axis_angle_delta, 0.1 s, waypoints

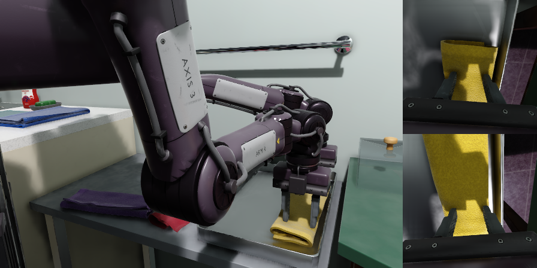R 473 -56 751, 0 0 -100, 52 -85 0, 48. L 617 40 751, 0 0 -100, 52 -85 0, 48. Base. Camera 10 -482 1104, 46 86 -25, 88 -48 -4

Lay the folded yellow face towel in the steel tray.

right position: 0.0 0.1 1.1; rotation: 0.67 -0.18 -0.72 0.4; gripper: 4.8
left position: 0.0 -0.1 1.1; rotation: -0.66 0.65 -0.38 0.2
base: 0.0 0.0 -0.1
